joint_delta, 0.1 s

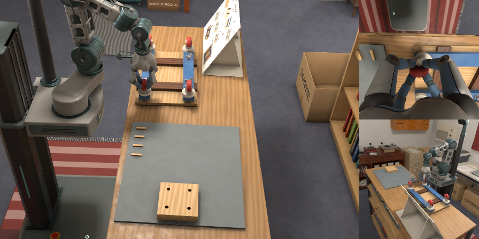R joints -68 80 -14 137 -2 57 -56, 349 113 110, 1 2 -100, 70 72 2, 28, tips 0 -24 155, 23 0 156, 0 23 156, -23 0 156. Torso joints 588. Base. Camera 496 -1451 1308, 0 75 -67, 100 2 2

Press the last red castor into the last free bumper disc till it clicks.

R504494520513502472501485t500524486i461500473m500462474r539500473 T499 B500500500
